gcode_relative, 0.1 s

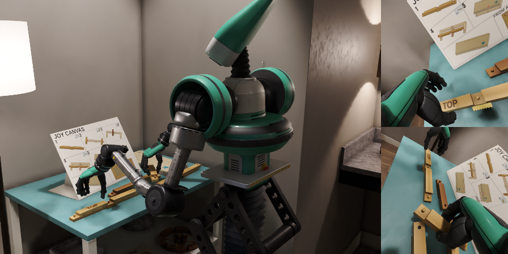R 507 -54 70, 2 -1 -100, 48 88 0, 23, tips 15 25 125, 21 63 126, 4 62 125, -13 60 121, -28 59 109. L 486 271 74, 3 -3 -100, -96 -27 -2, 61, tips 15 -9 124, 21 -84 126, 4 -84 125, -12 -85 121, -28 -87 109. Base. Camera -706 1076 676, 64 -73 -23, -75 -66 1

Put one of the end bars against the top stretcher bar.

T1 G91 G1 X-12.1 Y15.5 Z-0.1 A0.1 B0.0 C5.9 S8.5
T2 G91 G1 X0.0 Y0.0 Z0.0 A0.0 B0.0 C0.0 S60.6
